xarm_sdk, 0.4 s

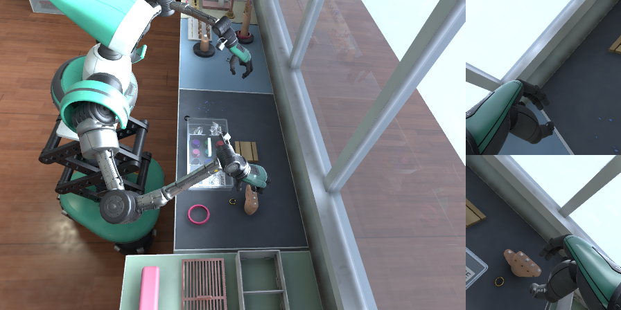R 580 -341 926, 0 1 -100, 97 26 0, 54, tips 15 12 124, 24 81 125, 7 81 125, -10 40 67, -21 39 60. L 552 259 913, 1 0 -100, -98 20 -1, 30, tips 15 -24 124, 24 -70 125, 6 -69 125, -10 -40 66, -21 -39 59. Base. Camera 398 -930 1827, 11 62 -78, 99 0 14
right.set_servo_cartesian([580.0, -341.0, 926.1, -180.0, -0.4, 104.9])
right.set_gripper_position(479)
right.move_thumb(15.1, 12.1, 124.1)
right.move_index(23.9, 81.3, 125.2)
right.move_middle(6.6, 81.1, 125.2)
right.move_ring(-9.7, 39.8, 66.5)
right.move_little(-20.9, 39.1, 59.7)
left.set_servo_cartesian([552.5, 258.5, 913.0, -179.7, -0.2, -101.7])
left.set_gripper_position(267)
left.move_thumb(15.2, -24.4, 123.8)
left.move_index(24.1, -69.6, 125.0)
left.move_middle(6.1, -69.5, 125.5)
left.move_ring(-9.8, -40.3, 66.2)
left.move_little(-21.3, -39.1, 59.4)
base.move(0.0, 0.0, 0.0)

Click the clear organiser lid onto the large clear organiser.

right.set_servo_cartesian([580.0, -341.1, 925.9, -180.0, -0.3, 104.8])
right.set_gripper_position(475)
right.move_thumb(15.2, 12.2, 124.0)
right.move_index(23.8, 80.8, 125.0)
right.move_middle(6.5, 81.2, 125.5)
right.move_ring(-9.8, 40.2, 66.0)
right.move_little(-20.6, 39.1, 59.8)
left.set_servo_cartesian([575.8, 334.2, 925.9, -179.7, 0.2, -104.6])
left.set_gripper_position(264)
left.move_thumb(15.4, -24.7, 123.8)
left.move_index(24.1, -69.7, 125.0)
left.move_middle(6.1, -69.2, 125.5)
left.move_ring(-9.8, -40.1, 66.0)
left.move_little(-21.0, -39.1, 58.9)
base.move(0.0, 0.1, 0.0)
